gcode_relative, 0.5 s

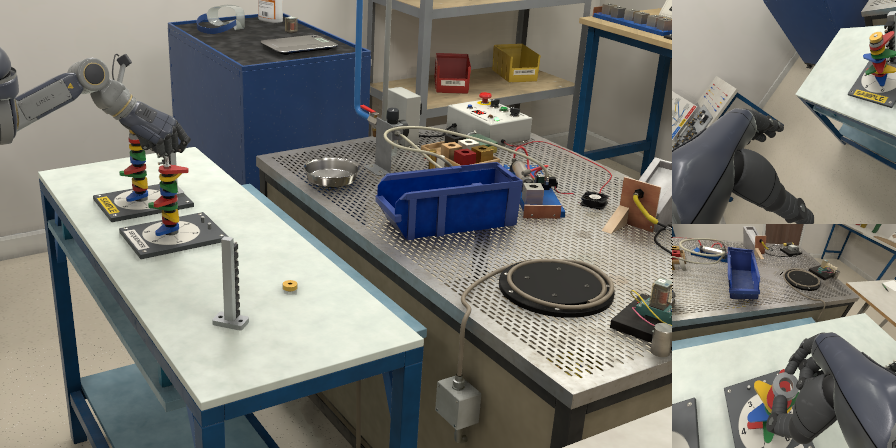R 547 -434 198, 39 -11 -91, -27 -96 0, 15, tips 17 25 106, 17 67 108, 6 44 67, -10 42 59, -21 41 54. L 492 -50 342, 0 0 -100, -100 0 0, 96, tips 15 12 123, 21 -106 124, 4 -106 125, -13 -107 122, -28 -104 102. Base. Camera -1335 -691 886, 91 -5 -41, -5 -100 2

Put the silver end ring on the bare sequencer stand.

T1 G91 G1 X0.4 Y-1.4 Z-23.3 A0.0 B0.0 C0.0 S12.7
